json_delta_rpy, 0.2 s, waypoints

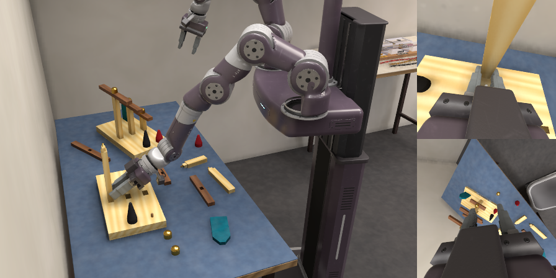R 353 -397 364, 28 -20 -94, -89 31 -33, 48. L 628 112 58, 83 20 -52, 24 -97 0, 25. Base. Camera 436 1234 845, -9 -87 -48, -99 10 -1

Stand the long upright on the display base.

{"right": {"position": {"x": 0.4, "y": -0.1, "z": -0.3}, "rotation": {"roll": 0.0, "pitch": -0.1, "yaw": 0.0}}, "left": {"position": {"x": 0.4, "y": -0.2, "z": -0.1}, "rotation": {"roll": 0.0, "pitch": 0.1, "yaw": 0.0}, "grip": 0.59}, "base": {"forward": 0.2, "left": -0.2, "turn_left": 0.0}}
